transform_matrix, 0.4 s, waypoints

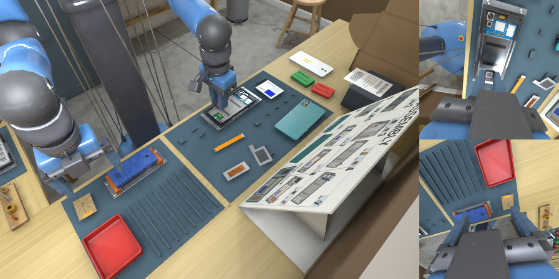R 448 -206 136, 0 0 -100, 0 -100 0, 94. L 357 171 61, -1 5 -100, 99 15 0, 21. Base. Camera 795 -123 581, -52 30 -80, 55 84 -4
right matrix: 1.000 0.000 -0.001 0.448 0.000 -1.000 0.000 -0.206 -0.001 0.000 -1.000 0.136; gripper: 0.094
left matrix: -0.153 0.988 -0.007 0.357 0.987 0.154 0.053 0.171 0.054 0.001 -0.999 0.061; gripper: 0.021
base: 0.000 0.000 0.000

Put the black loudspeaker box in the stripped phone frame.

right matrix: 1.000 0.000 0.000 0.448 0.000 -1.000 0.000 -0.206 0.000 0.000 -1.000 0.136
left matrix: -0.128 0.992 -0.006 0.342 0.992 0.128 0.010 0.153 0.011 -0.004 -1.000 0.037; gripper: 0.019
